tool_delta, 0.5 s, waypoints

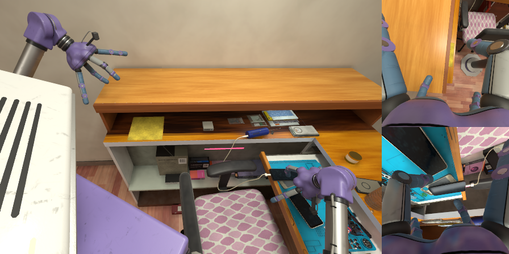R 522 760 381, 9 92 39, -50 -30 81, 81, tips 0 -52 178, 143 0 160, 0 48 177, -143 0 160. L -361 406 706, 61 79 4, 66 -48 -59, 129, tips 0 79 179, 146 0 158, 0 -70 179, -146 0 158. Camera 852, 2 71 71, 100 -2 0

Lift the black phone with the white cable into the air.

R479541537522502508513t500496501i504500497m500509502r496500497 L532605564477507505459t500480500i500500500m500524500r500500500
